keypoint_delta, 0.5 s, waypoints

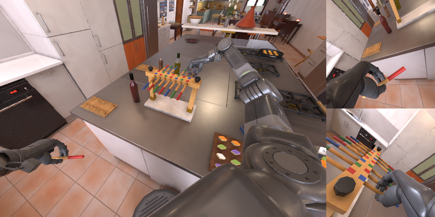R 190 344 657, -18 98 8, -88 -20 43, 8, tips 15 34 125, 24 57 126, 6 58 125, -10 43 56, -22 42 51. L -412 451 170, -1 100 0, 5 0 -100, 7, tips 15 -36 124, 24 -58 125, 6 -58 125, -10 -43 55, -22 -42 51. Base. Head -28 45. Camera 605, 0 71 71, 100 0 0

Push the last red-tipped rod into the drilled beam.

R500494500510502496492498504t500495500i500507500m500506500r500499502l501498502 L444389516498500508472499481t501489496i499506498m499506497r500501501l500500500 B500500500 E500500
